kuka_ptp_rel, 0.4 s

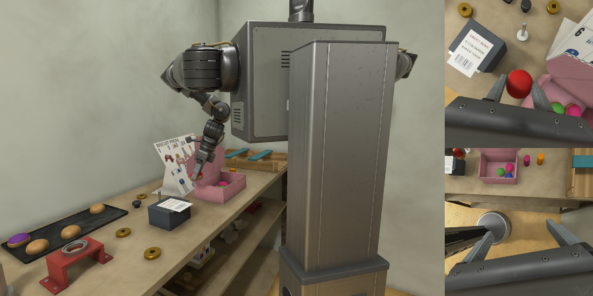R joints 102 60 -83 131 -74 12 102, 444 -259 369, 18 38 -91, 91 -43 0, 110. L joints 98 13 -133 124 -75 -15 -91, 406 270 150, 11 39 -92, 94 -34 -3, 50. Torso joints 866. Base. Camera -550 334 440, 97 -18 -18, -19 -98 -3

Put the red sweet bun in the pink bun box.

R: PTP_REL {A1 0.05, A2 -0.12, A3 0.01, A4 0.03, A5 -0.03, A6 -0.01, A7 0.15}
L: PTP_REL {A1 -1.17, A2 -2.67, A3 3.30, A4 -16.52, A5 4.31, A6 3.37, A7 -19.71}
L: GRIP(49.7)
